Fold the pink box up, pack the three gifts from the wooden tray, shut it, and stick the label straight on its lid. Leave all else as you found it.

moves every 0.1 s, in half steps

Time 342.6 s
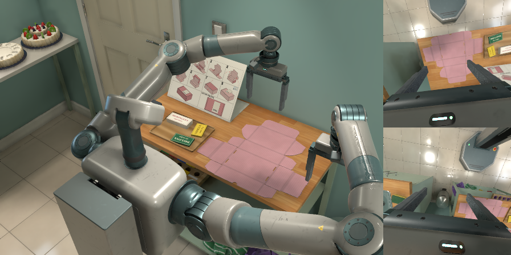C540 R589732446500600500421500562128e574677363 L557733557500600500421500562128e473681561

hold
R496498500
R495500502501502502500
R490502507504504505500
R483504512508506508500e501504497
R476508519511508510500e499506494
R467510525515512515500e499508492
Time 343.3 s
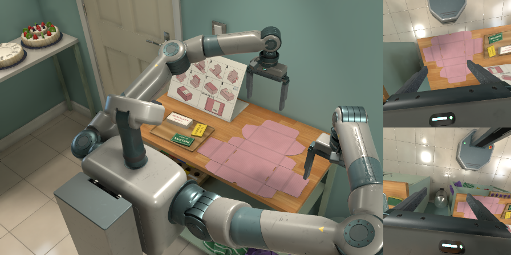C540 R587733448496600504423494564128e574678363 L557733557500600500421500562128e473681561

R460512533520516520500e500512489
R455512542524520524500e501518487
R449508549526524530500e502520484
R444506557529528535500e502524484
R441500563532534543500e501528482
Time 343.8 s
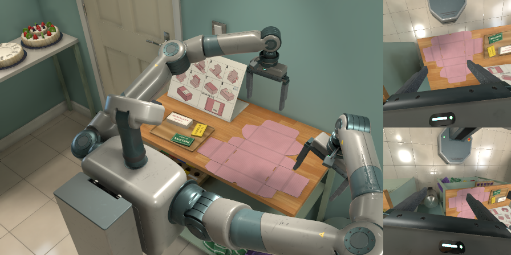C540 R578736457480595522437470571128e574681360 L557733557500600500421500562128e473680561

R439492570534538548500e502532479
R440482577536544552500e501536478
R445470583537548558500e504538479
R451460587536552563500e504544479
R462448591535556570500e506546480
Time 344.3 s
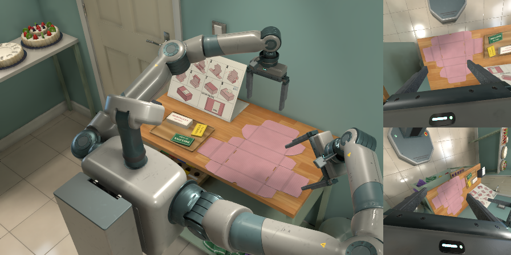C540 R568732472459575552477437574128e574687356 L557733557500600500421500562128e473681561

R477440591534560577500e506550480
R494432590533564584500e507552482
R514428586529568590500e508556483
R535428581525570596500e509558485
R557434575523572601500e510560489
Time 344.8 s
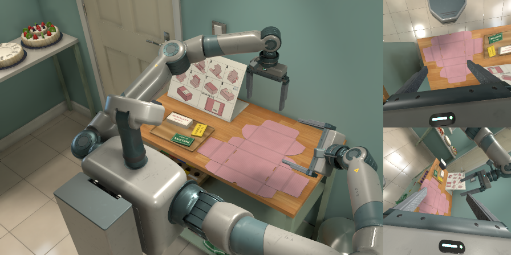C540 R569719489457536583547431555128e574696352 L557733557500600500421500562128e473681561

R580448567519572607500
R600466559514574612500
R619490546510574616500
R630520537504574618500
R635552524500574620500
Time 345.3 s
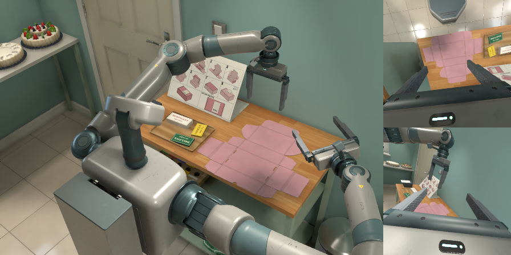C540 R590715500487506599598487513128e576706351 L557733557500600500421500562128e473681561

R631588514495572622500
R622620503490572622500
R606652493485570620500
R584674483480570618500
R561690475475568616500
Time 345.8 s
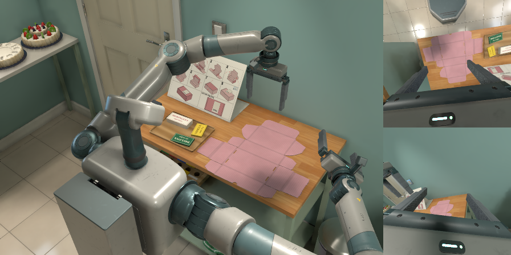C540 R612741500525520595572561468128e580717353 L557733557500600500421500562128e473681561

R535696471470566611500
R511694471467562604500
R490682476466558596500e541562554
R476658484464554586500e545556568 Le505500496
R465630496464548577500e550548579
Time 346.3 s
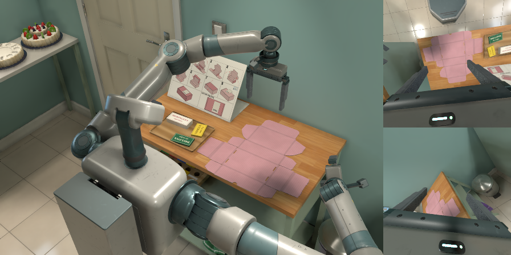C540 R614775496533557575505578438128e585726360 L557733557500600500421500562128e472680561

R459602507464542568500e552538593
R453584517461540565500e558526608
R450564524460536557500e559518618
R450538526463528545500e551506615
R453516523465524535500e543496603
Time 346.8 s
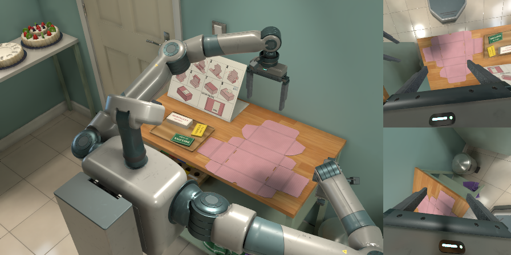C540 R607789499522583552463556426128e595731377 L557733558500600500421500562128e472680561

R455504518468520527500e536490596
R457494512468516523500e531484589
R460488509470514517500e525482587
R462484508472512515500e522478580
R465482505473512512500e519476573
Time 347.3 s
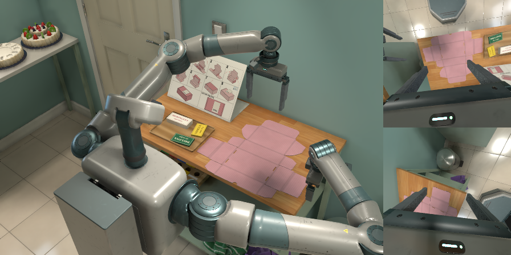C540 R599788502513594532448534422128e600728394 L557733557500600500421500562128e472680561

R468478501475510509500e515474568
R472476497477508508500e513476560
R476476495480508504500e507476551 Le507504495
R481478495484506503500e506480543
R483482496486506502500e504482540
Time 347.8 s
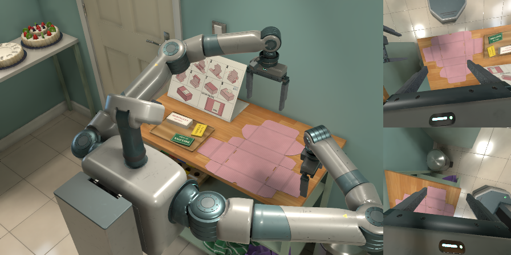C540 R595785501511598519443522421128e602723405 L557733557500600500421500562128e472680561

R486486498e503488527
R490488498492502501500e503492521
Re501492513
hold
hold
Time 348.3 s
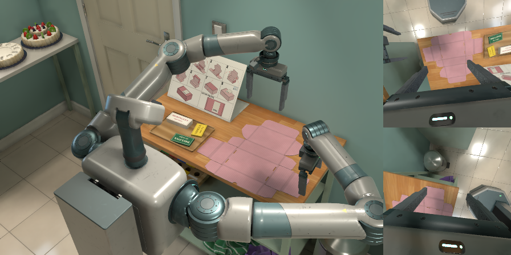C540 R594783501510599514442517421128e603721408 L557733557500600500421500562128e472680561

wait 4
R496496500
R494496501
hold
hold
hold
R497498503500500500486 L492500506500502500478
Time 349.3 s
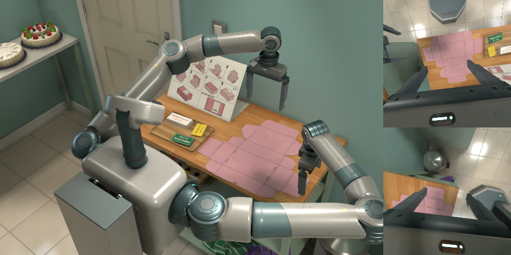C540 R593783501510599514442517421128e603721409 L557733557500600500421500562128e472680560

R499502522 L470504537502516499500
R500506546500500500481 L446512576504530500464
R501510567 L426516609504542500500
R501510581499500498486 L415520625504548500478
R501512582 L412522628505552502500e422524571
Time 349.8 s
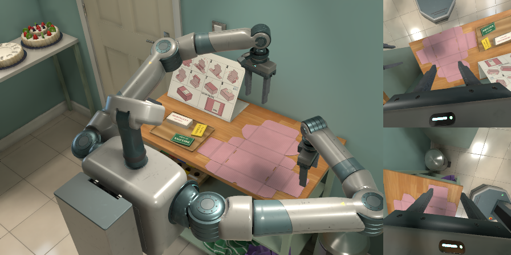C540 R594784510510599514442517421087e603721417 L548735571500600502434498575062e464682570

R503510582502500499486 L411522626507552501479e422522567
R504512579 L413522626507552501500e422522561
R504512579502500499487 L412524624507552501482e423526558
R504512579 L417532620507552501500e425530553
R503512582499500498486 L423544613507552501489
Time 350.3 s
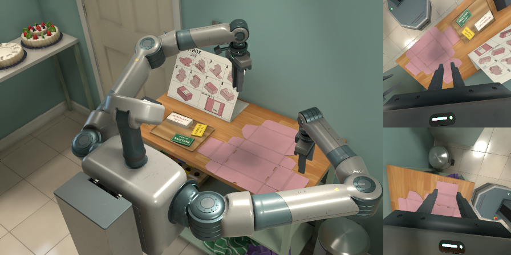C540 R595787525510599514442517421060e603722432 L532740595501600506464495593023e447686583

R503512582 L435562594507552501500
R502512580502500499487 L446580576507554501496
R504514579 L461600554507554501500
R503516577502500499486 L472618536507554501500e464568533
R503522577 L485634520506552499500e474574529
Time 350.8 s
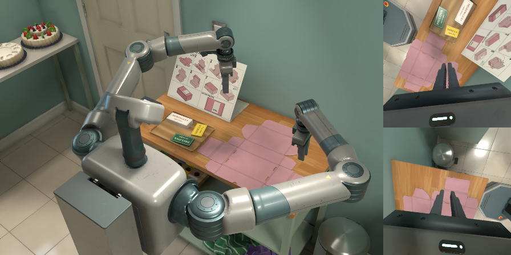C540 R596790541510599514442517421019e600724447 L523756610503599510498490600007e436696591

R503528575502500499490 L491644510506552499500e483578525
R504538568 L495650504506552499500e486584522
R504546559 L497652499506552499493e493588518
R502558545 L497654499507552501500e495586513
R501568528501500497492 L498654496507552501500e498588510
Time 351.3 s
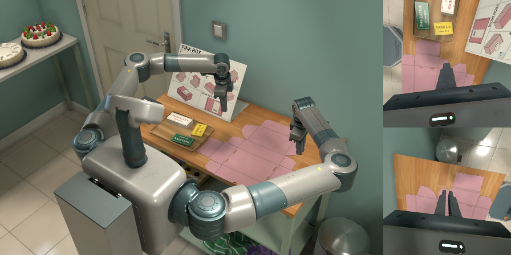C540 R597798554510599514442517421008e596728459 L522785612506599512532486594000e432711595

R500576515 L499654498506552499500e499590507
R501574506 L498646496506548499500e501584506
R498556501 L497606499504536498500
L497560499
R499510498 L497522499
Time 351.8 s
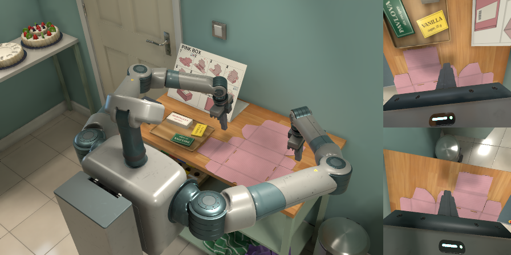C540 R597810556511598514442517421000e594735461 L522810612510599513558484580000e432725597

R499500498 L499504498502502499500
hold
hold
hold
hold
L497496497
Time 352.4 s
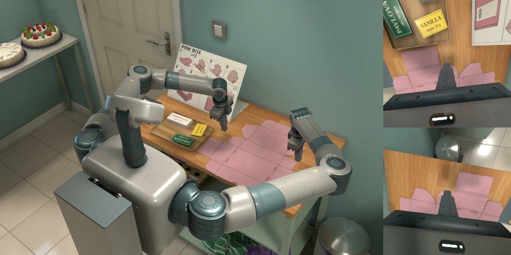C540 R597811556511598514442518421000e594735461 L522811612510599514558483579000e432725597

R499498498 L497494497
hold
hold
hold
hold
R502528499 L501530497
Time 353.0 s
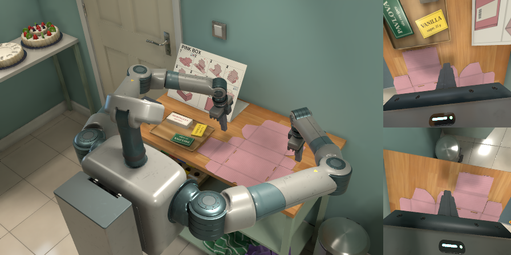C540 R598811556511598514442518421000e594735461 L522810612510599514558483579000e431725597

R503558501 L503560497
R504572500 L505574496
R503566501 L504566498
R500546500500500500500 L503546497
R497532497 L498532496
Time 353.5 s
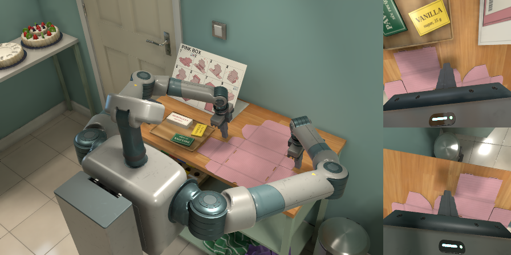C540 R599823556511598514442517421000e593741462 L523822611510599514558483579000e433732596

R497518497 L497518497
L497510499
hold
hold
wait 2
R497502499 L499502498
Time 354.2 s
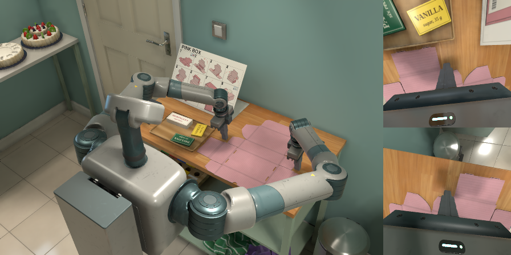C540 R598824556511598514442517421000e593743462 L523824611510599514558483579000e434734596

R499506498e496500511 L499504498
L497506499
hold
L497500499
hold
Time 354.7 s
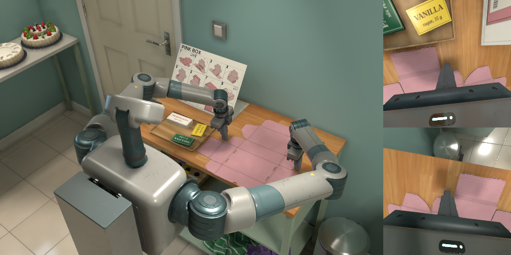C540 R598826556511598514442517421000e593742463 L523825611510599514558483579000e434734595

hold
R497502499 L499502498
R497504499 L499504498
R497506499 L499506498
hold
L497502499
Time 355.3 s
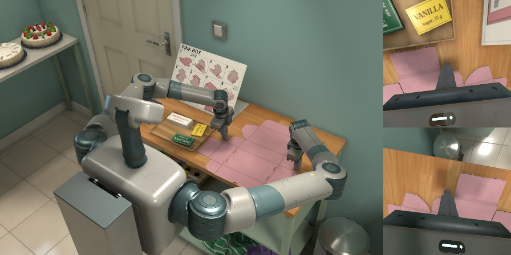C540 R598826556511598514442518421000e593742463 L523826611510598514558483579000e434735595

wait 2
R493502499 L499500494
R488502497 L499500487
R480500485 L492500477e500496500
R470502472 L485500465e495494502
R461502452500502500500 L471500454
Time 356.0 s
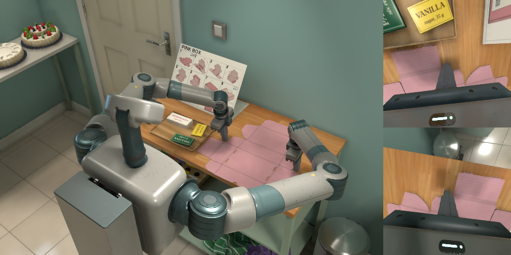C540 R597826555511598514442518421000e593742461 L522826609510598514558482579000e433734596

R453502438 L461500441498502501500
R448502427 L455500432
R446502421499502503500 L452500430498504501500
R446502421497504503500 L451500430
R447502420 L452500431498504501500e475494507
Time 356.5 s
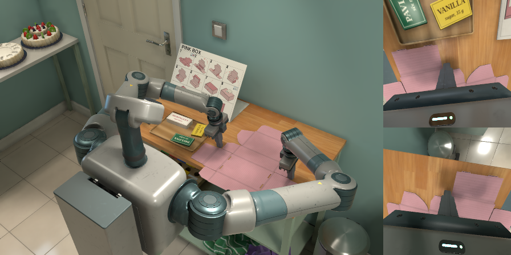C540 R588826543511598515440519422000e597743451 L515826598511598514559482579000e427733598

R451502430e512498458 L457500438e481496506
R458500440498502501500 L466500447
R467500460 L478498460498502501500
R472498477 L489498470
R481498491 L498498481
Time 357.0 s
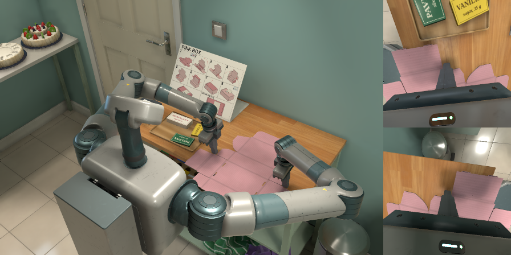C540 R581826533512598515439519423000e599742444 L509826588511598514561483578000e423732598

hold
hold
hold
hold
R488464507503500507500 L495462485503500497500
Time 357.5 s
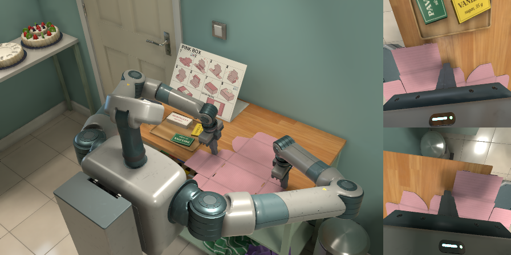C540 R579826532511598513439518423000e599742444 L509826587510599513561483578000e424732598

R474434516506498515500 L490432467507500495500
R441428530512498527500 L486428429511500491500
R408446538516496537500 L482450394514500487500
R386472544519496544500 L479478367516500486500e535502491
R377486548521496548500 L480492356518500486500e557514486
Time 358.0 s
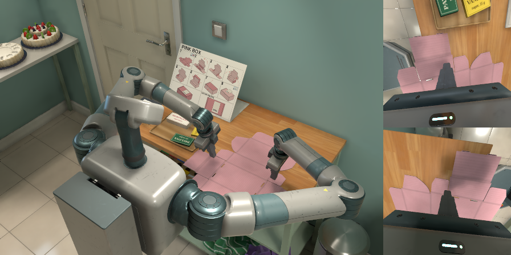C540 R566816538492597522438512423000e599741443 L506817571517596521559473576000e424728598

R373490549523496547500 L480496351518500486500e576522480
R370492548524496549500 L480496351520500485500e593534472
R369492549524496549500 L480496351520500485500e613542459
R372498548521496548500 L480496349520500485500e631550445
R391522541518496540500 L480498349517500484500e642558426
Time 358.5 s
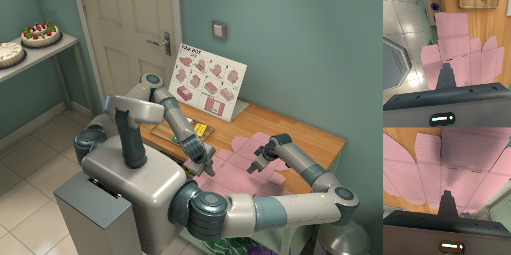C540 R542816547462586534437503422000e597751445 L503816543526590534556457571000e442734592

R415546531514496531500 L482502350517500484500e660548406
R447558519509498520500 L487520361519500483500e675530381
R471554508 L494544378521500482500e681514359
R488536503504500505500 L508574420521500484500e647514372
L520592465519500487500e591528410
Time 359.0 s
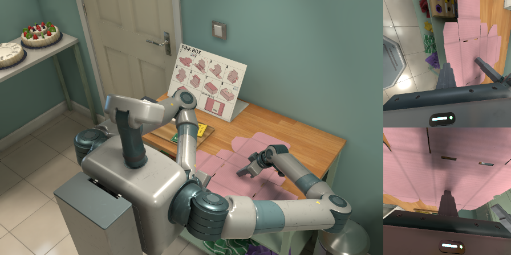C540 R533824551451578538438500421000e594761446 L502823519536582545550442564000e475740570

L527578508e533522461
L528550529e498508501
L521506528497500499500e487478519
L512472517495500502500
L508444509488500507500
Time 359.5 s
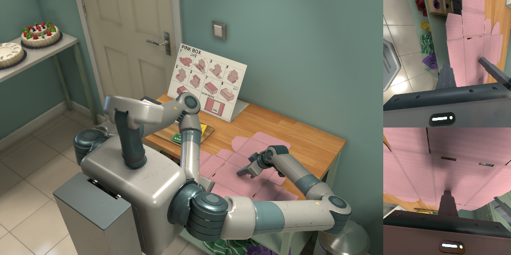C540 R533824551451578539438501421000e594761445 L506829522537580547549440563000e479741567

L510430513484500514500
L516422521476500519500e435418570
L522422530469502524500
L530426539464502527500
L539436548462502528500
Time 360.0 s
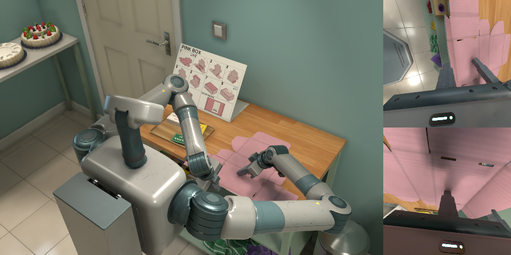C540 R533824551451578539438501422000e594761445 L509817527523592532557460572000e468727578

L547450558466500522500
L552468564474500516500
L555490565
L555508565
L547524558
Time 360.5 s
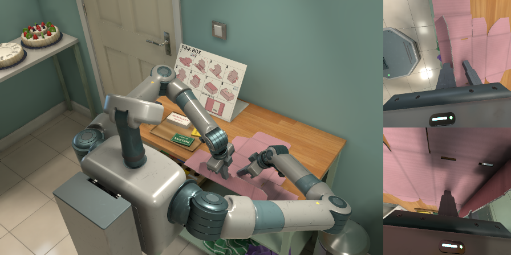C540 R533824551451578539438501422000e594761445 L519814538514597519560476577000e457720585

L539536548499500498500
L528542538
L522542530
L517534523
hold
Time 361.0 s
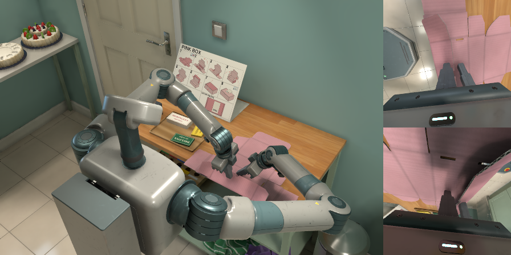C540 R533824551452578540438501422000e594761445 L523819543514597518560477577000e456724586

hold
hold
hold
hold
hold
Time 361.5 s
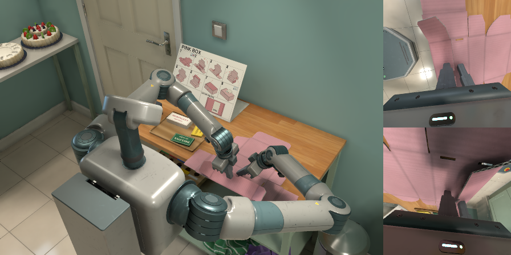C540 R533824551452578539438501422000e593761445 L523820544514597518560477577000e456725586

hold
hold
hold
hold
hold
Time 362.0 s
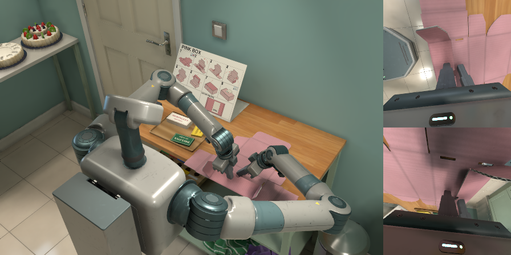C540 R533824551451578539438501422000e594761445 L523821544514597518560477577000e456726586

hold
L502480504499500498500
L500458500496500502500e495470502
L497438499495500502500e491452504
R499508492 L495430493495500504500e491448504
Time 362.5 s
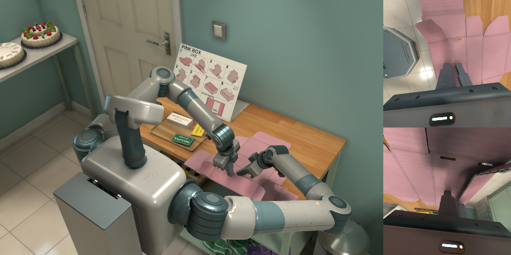C540 R533824551451578539438501422000e594761445 L524816544513598517560479577000e456722586

R514478478496504506500 L492426491493500505500
R538446462495510513510 L493428490493500505510
R565420449494514522500e527462427 L513446494488500507500
R586408447495516524519 L531470497485500511531
R602420449496516526500 L542508490482500514500
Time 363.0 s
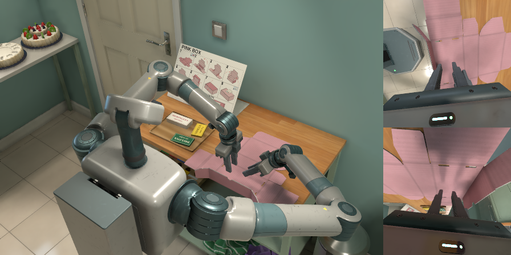C540 R543813544446574541433492426029e597757436 L526805543508599510561487578033e455715586

R613434454496518526518 L539542480482500514520
R621444458496518526500 L533566470483500512500
R624452459496518526521 L527576466487500510500
R625458456497518528500 L518578470490500507500
R623472457497518528521e501498458 L509574476e527554482
